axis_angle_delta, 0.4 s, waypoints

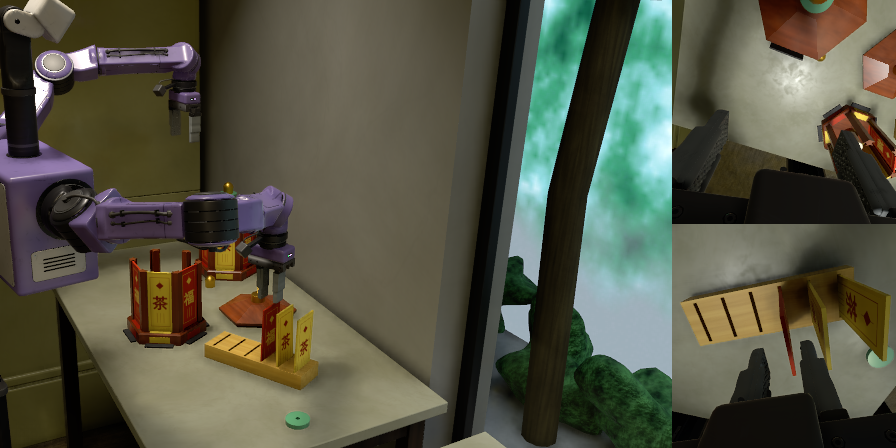R 459 -323 193, 0 0 -100, 34 -94 0, 29. L 580 260 437, 0 0 -100, 0 -100 0, 94. Base. Camera -452 -1529 885, 64 70 -32, 75 -66 5

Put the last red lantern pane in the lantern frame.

right position: 0.1 0.0 -4.0; rotation: 0.05 0.04 1.00 1.0
left position: 0.0 0.0 0.0
base: 0.0 0.0 0.0
